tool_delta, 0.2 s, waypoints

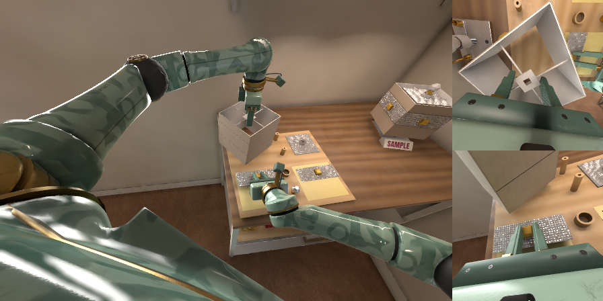R 120 528 312, -11 58 81, 99 1 13, 21. L 85 390 476, 0 100 0, -7 0 -100, 50. Base. Camera 570, 0 77 63, 100 0 0

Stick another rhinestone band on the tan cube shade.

R507503478497497517479 L500501499500500500490 B500500500
